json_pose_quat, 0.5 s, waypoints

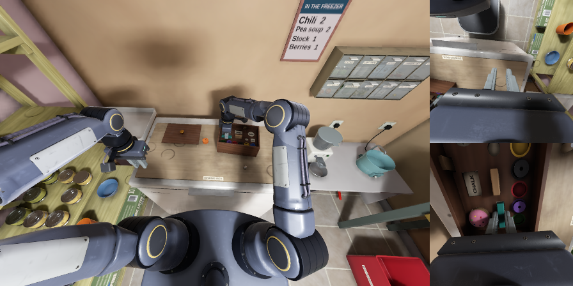R 589 -47 91, 0 -3 -100, -99 12 0, 14. L 292 289 262, 0 0 -100, 1 100 0, 20. Base. Head 2 53. Camera 47 4 737, 60 2 -80, 4 -100 0
{"right": {"position": [0.589, -0.047, 0.091], "rotation": [0.009, 0.664, -0.747, 0.010], "gripper": 0.014}, "left": {"position": [0.292, 0.289, 0.262], "rotation": [0.001, -0.003, -1.000, 0.002], "gripper": 0.020}, "base": [0.000, 0.000, 0.000], "head": [0.036, 0.926]}

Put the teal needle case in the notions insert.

{"right": {"position": [0.588, -0.047, 0.088], "rotation": [0.010, 0.664, -0.747, 0.010], "gripper": 0.029}, "left": {"position": [0.293, 0.289, 0.262]}}
